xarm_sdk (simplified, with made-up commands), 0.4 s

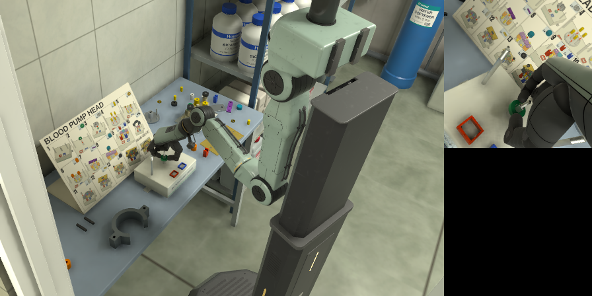R 480 101 84, 3 1 -100, 79 61 3, 12, tips 23 35 128, 24 77 130, 8 54 76, -13 52 68. Base. Camera -484 803 1257, 51 -53 -68, -65 -75 10
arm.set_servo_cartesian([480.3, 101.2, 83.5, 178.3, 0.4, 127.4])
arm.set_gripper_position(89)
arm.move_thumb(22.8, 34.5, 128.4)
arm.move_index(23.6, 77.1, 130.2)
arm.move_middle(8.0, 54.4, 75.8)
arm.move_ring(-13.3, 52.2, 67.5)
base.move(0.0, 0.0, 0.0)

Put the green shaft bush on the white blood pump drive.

arm.set_servo_cartesian([480.6, 101.2, 68.3, 178.3, 0.4, 127.4])
arm.set_gripper_position(0)
arm.move_thumb(23.1, 39.0, 125.9)
arm.move_index(24.3, 71.0, 127.6)
arm.move_middle(8.0, 53.6, 76.3)
arm.move_ring(-13.3, 52.3, 67.5)
